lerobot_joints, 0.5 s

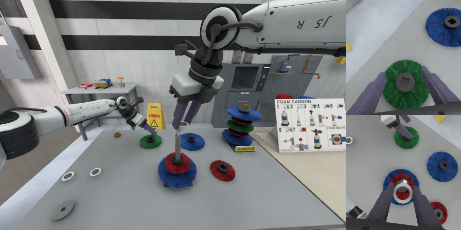R joints 132 18 -105 87 -61 72 28, 498 10 281, 31 24 -92, 62 -78 0, 40. L joints 99 29 -109 51 -61 51 -24, 730 200 86, 45 -36 -82, -62 -78 0, 78. Torso joints 228. Base. Camera 161 9 469, 90 8 -43, 9 -100 0
{"right_j1.pos": 132.4, "right_j2.pos": 17.8, "right_j3.pos": -104.8, "right_j4.pos": 86.9, "right_j5.pos": -60.8, "right_j6.pos": 71.7, "right_j7.pos": 27.6, "right_grip.pos": 31, "left_j1.pos": 98.6, "left_j2.pos": 29.2, "left_j3.pos": -109.1, "left_j4.pos": 51.3, "left_j5.pos": -60.9, "left_j6.pos": 50.5, "left_j7.pos": -24.1, "left_grip.pos": 61, "t1.pos": 227.8, "forward.pos": 0.0, "left.pos": 0.0, "turn_left.pos": 0.0}

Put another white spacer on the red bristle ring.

{"right_j1.pos": 130.5, "right_j2.pos": 13.2, "right_j3.pos": -105.3, "right_j4.pos": 80.2, "right_j5.pos": -61.7, "right_j6.pos": 71.7, "right_j7.pos": 27.0, "right_grip.pos": 1, "left_j1.pos": 98.6, "left_j2.pos": 29.2, "left_j3.pos": -109.0, "left_j4.pos": 51.3, "left_j5.pos": -60.9, "left_j6.pos": 50.5, "left_j7.pos": -24.1, "left_grip.pos": 61, "t1.pos": 227.8, "forward.pos": -0.1, "left.pos": 0.0, "turn_left.pos": 0.0}
